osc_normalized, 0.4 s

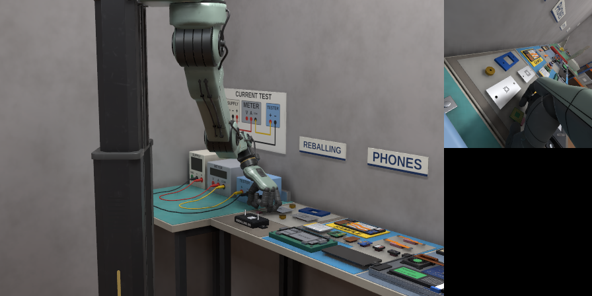R 267 562 6, -13 0 -99, 77 -63 -10, 24, tips 22 26 129, 22 86 130, 8 52 89, -13 48 80. Base. Camera 185 -1596 578, -3 99 -16, 100 3 -1

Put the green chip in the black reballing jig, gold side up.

[0.000, 0.000, -0.011, 0.000, 0.000, 0.000, 0.60, 0.000, 0.013, 0.000, 0.000, -0.010, 0.000, 0.000, 0.000, 0.000, 0.000, 0.000, 0.000, 0.000, 0.000, 0.000]
